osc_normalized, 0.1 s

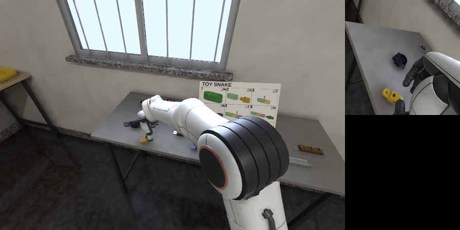R 543 533 52, 0 0 -100, 74 67 0, 20, tips 24 38 155, 24 96 156, 9 62 106, -14 57 94, -31 56 85. Base. Camera 21 189 677, 73 28 -63, 36 -93 0

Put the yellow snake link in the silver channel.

[0.002, 0.014, -0.063, 0.001, -0.005, -0.005, 0.71, 0.000, 0.000, 0.000, 0.000, 0.000, 0.000, 0.000, 0.000, 0.000, 0.000, 0.000, 0.000, 0.000, 0.000, 0.000, 0.000, 0.000, 0.000]
